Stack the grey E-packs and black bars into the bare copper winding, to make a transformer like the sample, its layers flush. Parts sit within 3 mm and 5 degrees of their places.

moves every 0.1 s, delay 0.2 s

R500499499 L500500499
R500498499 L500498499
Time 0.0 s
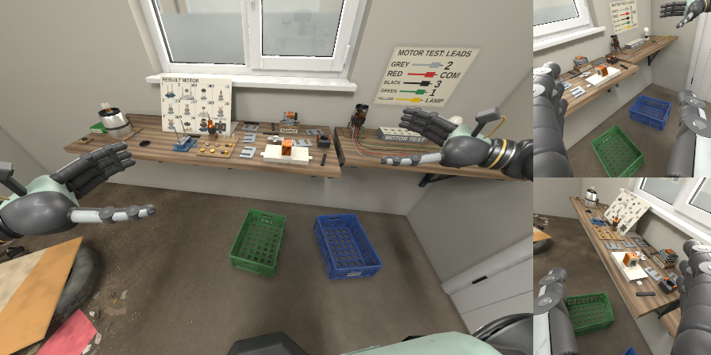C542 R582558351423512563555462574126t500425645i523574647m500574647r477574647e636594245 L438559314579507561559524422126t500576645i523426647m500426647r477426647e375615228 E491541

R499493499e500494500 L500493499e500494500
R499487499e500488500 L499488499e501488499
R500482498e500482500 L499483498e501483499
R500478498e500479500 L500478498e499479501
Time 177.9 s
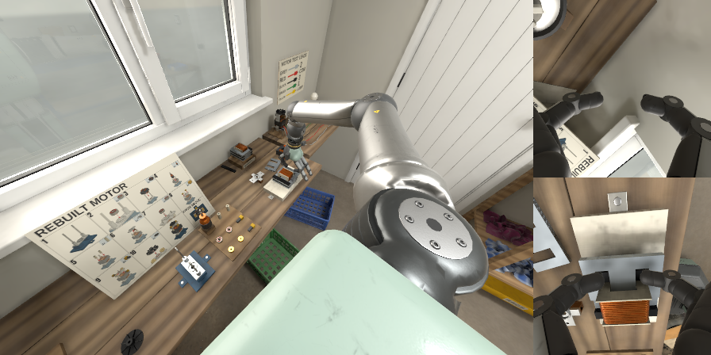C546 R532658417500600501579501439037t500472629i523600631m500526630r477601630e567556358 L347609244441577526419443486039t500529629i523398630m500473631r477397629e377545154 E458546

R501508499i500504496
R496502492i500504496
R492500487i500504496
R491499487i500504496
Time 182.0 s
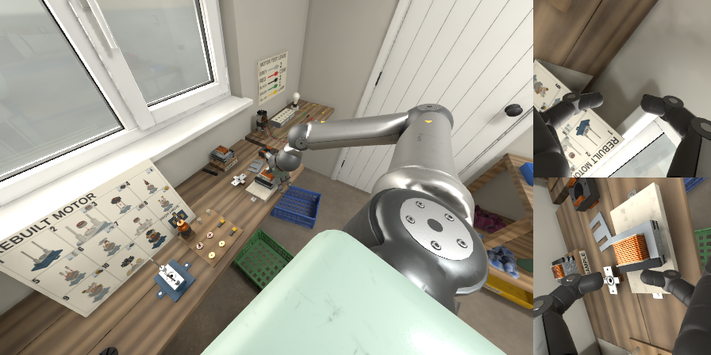C546 R507636393482577562553560441038t500471629i523598633m500527631r477603629e594557345 L348609244442577526419443486039t500529629i523398630m500473631r477397629e379545155 E458546

B466447452
Ri500504496 B468450454
B470454458
B474459462
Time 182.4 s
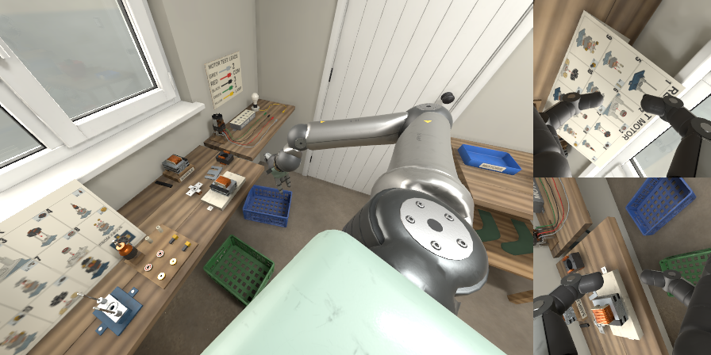C546 R506637392482577562553560441038t500471629i523598633m500527631r477603629e592557345 L347609244441577526419443486039t500529629i523398630m500473631r477397629e377545154 E458546

B479466470
Ri500504496 B485476478
B492486487
B499494494
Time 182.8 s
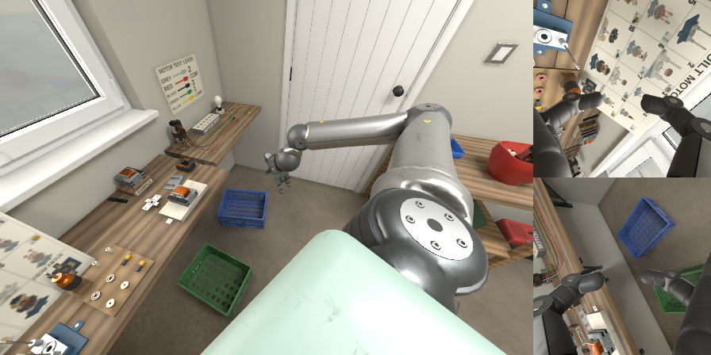C546 R505637392481577562553561441038t500471629i523598634m500527631r477603629e593557345 L347608244441577526419443486039t500529629i523398630m500473631r477397629e377545156 E458546

B507494493
B515487485
Ri500504496 B523478476
B530469468
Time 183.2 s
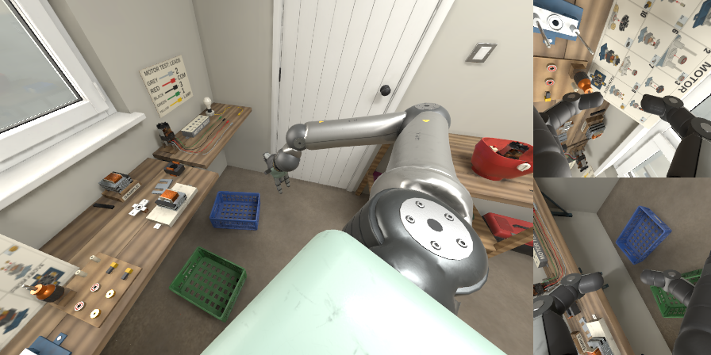C546 R505636393481576562554561441038t500471629i523597634m500527631r477603629e591557347 L346609244441577526419443486039t500529629i523398630m500473631r477397629e377546155 E458546

B536463461
B541458455
Ri500504497 B544455451
B545454450
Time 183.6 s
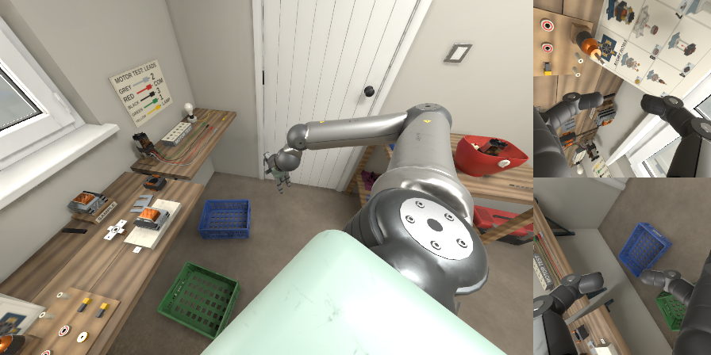C546 R506637393482577562553560441038t500471629i523597634m500527631r477603629e592557346 L347609245441577526419443486039t500529629i523398630m500473631r477397629e377545156 E458546

B544455450
Ri500504496 B542457453
B539460456
Ri500504497 B534465462
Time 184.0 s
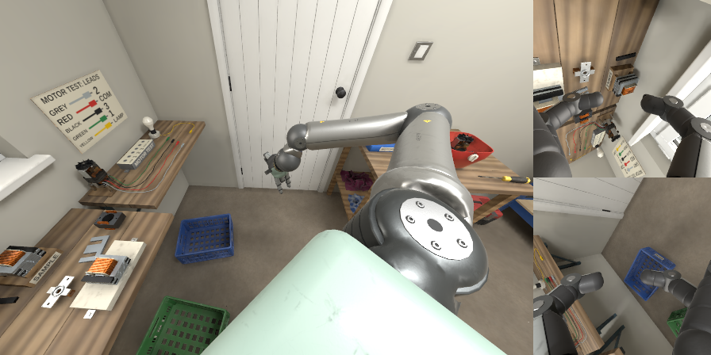C546 R506637392482577562553560441038t500471629i523599632m500527631r477603629e592557345 L347609244442577526419443486039t500529629i523398630m500473631r477397629e378545154 E458546

Ri500502498 B529471468
Ri500504496 B522478476
Ri500502498 B513487485
hold
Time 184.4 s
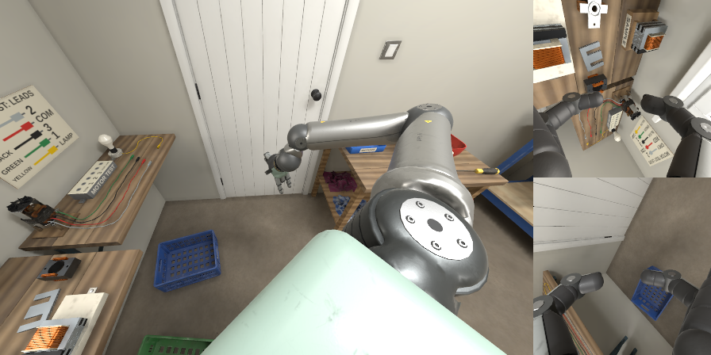C546 R506637392482577561553560441038t500471629i523600631m500527631r477603629e593557345 L347609243441577526419443486039t500529629i523398630m500473631r477397629e377545157 E458546

hold
hold
hold
hold
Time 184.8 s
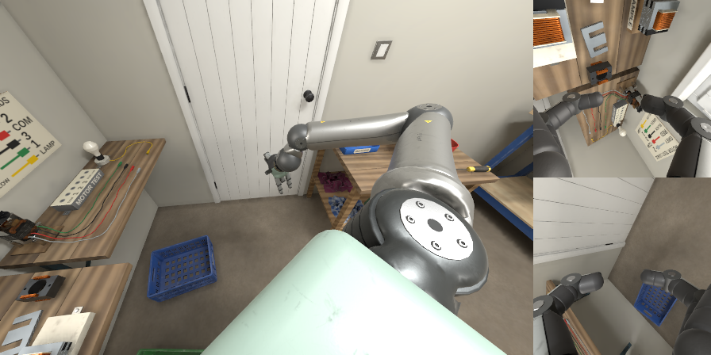C546 R506636392481577562553561441038t500471629i523603629m500527631r477603629e592557345 L347609243441577526419443486039t500529629i523398630m500473631r477397629e377546153 E458546

hold
R501500500
hold
hold
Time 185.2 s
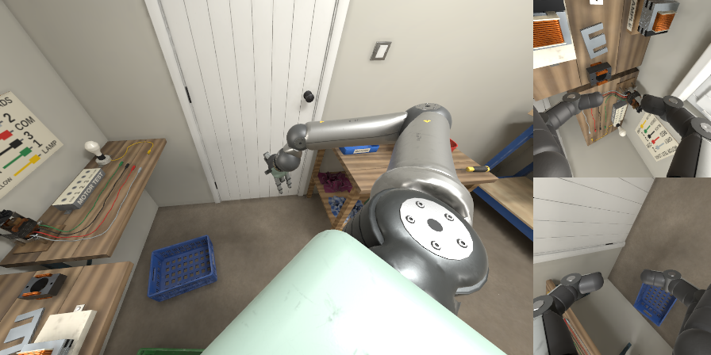C546 R506637393482577562553560441038t500471629i523603629m500527631r477603629e592557345 L347609244441577526419443486039t500529629i523398630m500473631r477397629e377545154 E458546

hold
E501500
E513500
E536499
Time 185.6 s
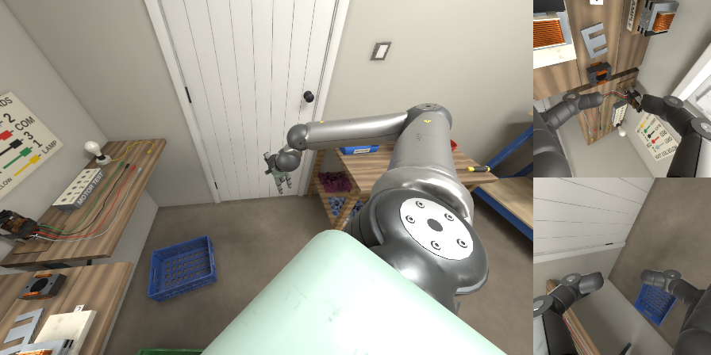C546 R506636393482576562553561441038t500471629i523603629m500527631r477603629e592557346 L347609244441577526419443486039t500529629i523398630m500473631r477397629e377545155 E458546

E566498
E596497
E622497
E642496
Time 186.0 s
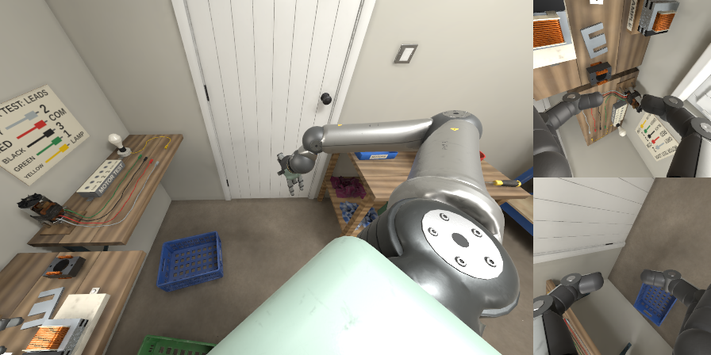C546 R526637390490577564545560435038t500471629i523603629m500527631r477603629e605557333 L350609263445577534418443496039t500529629i523398630m500473631r477397629e368545170 E465546

E656496
E662496
E659496
E648496
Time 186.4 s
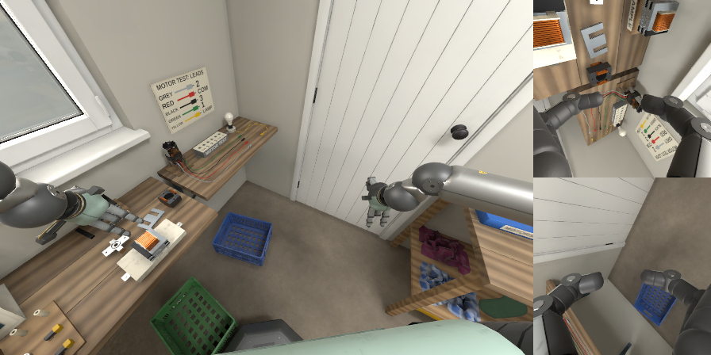C545 R609637350526577559502560420038t500471629i523603629m500527631r477603629e643557258 L391609340473577558429443542039t500529629i523398630m500473631r477397629e356546253 E498545

E630496
E606497
E575498
E543499
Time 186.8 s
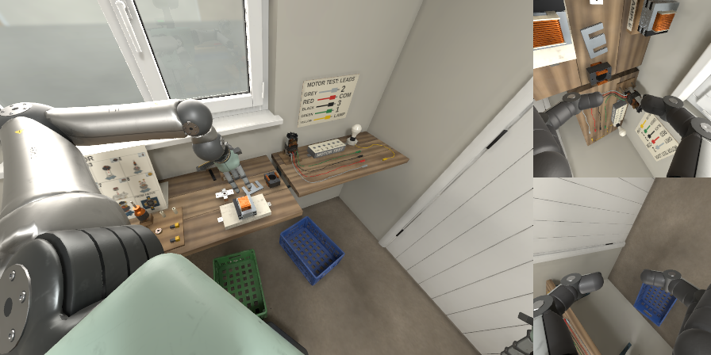C544 R658637258557577530453560436038t500471629i523603629m500527631r477603629e629558164 L481610384514577563470443577039t500529629i523398630m500473631r477397629e399546337 E536544

hold
hold
hold
hold
